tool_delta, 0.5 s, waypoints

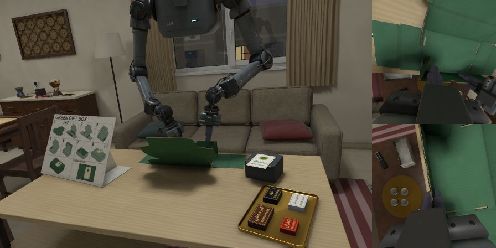R -59 517 1298, 41 91 -11, -32 3 -95, 7. L 62 444 1207, -19 98 -4, -93 -17 31, 0. Base. Camera 545, -3 29 96, 99 10 0

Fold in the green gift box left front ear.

R500501501500500500493 L587468476512485506544 B500500500
